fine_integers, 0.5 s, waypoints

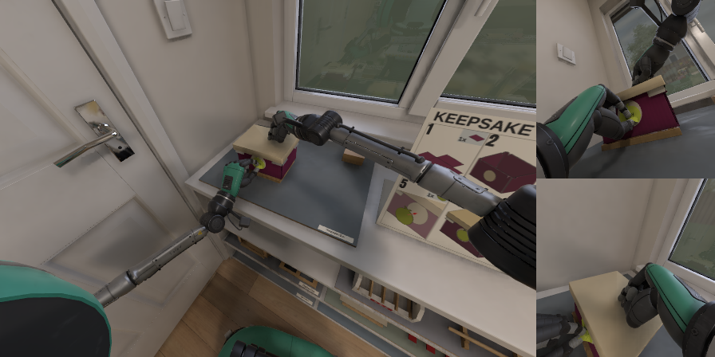R 661 181 131, 12 59 -80, 85 35 39, 0, tips 21 44 80, 19 41 122, 6 44 75, -10 40 66, -22 38 60. L 582 214 61, 90 -30 -33, -38 -12 -92, 0, tips 16 -36 124, 17 -54 123, 6 -45 63, -10 -43 56, -22 -42 51. Base. Camera 177 26 458, 65 24 -72, 28 -96 -6
66075,18127,13092,-14366,-24028,-8840,0,2123,4368,8036,1916,4114,12178,616,4351,7455,-994,4037,6595,-2223,3839,5961,58225,21441,6136,-14740,16121,-13532,0,1557,-3565,12380,1698,-5386,12278,631,-4504,6253,-1048,-4318,5561,-2222,-4220,5097,0,0,0

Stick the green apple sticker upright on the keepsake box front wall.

65980,18111,12492,-14395,-24036,-8692,0,2167,4460,8061,1839,3832,12012,617,4364,7421,-975,4025,6652,-2241,3853,6008,58254,21462,6114,-14748,16126,-13528,0,1632,-4529,12116,1724,-5118,12215,638,-4316,6936,-987,-4057,6157,-2065,-4015,5626,-17,12,-7
